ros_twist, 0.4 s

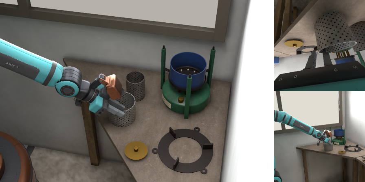R 671 -241 90, 71 -28 -65, 37 93 0, 21. Camera 385 -1230 1184, 24 68 -70, 93 -36 -2

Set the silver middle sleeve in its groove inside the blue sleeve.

twist: {linear: {x: 0.000, y: 0.000, z: 0.001}, angular: {x: 0.00, y: 0.00, z: 0.00}}
gripper: {position: 0.000}
